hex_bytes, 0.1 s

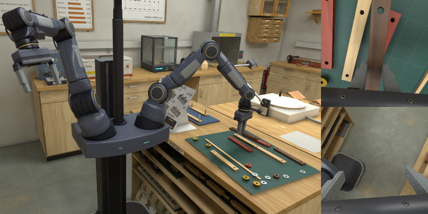R -387 234 843, 36 91 -19, -47 0 -88, 110. L 480 585 1317, 1 100 0, -77 0 -64, 25. Base. Camera 675, 1 33 94, 100 -4 0

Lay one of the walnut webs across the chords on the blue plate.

8008008008008008000006AE7AA7EC802801792E23800800800
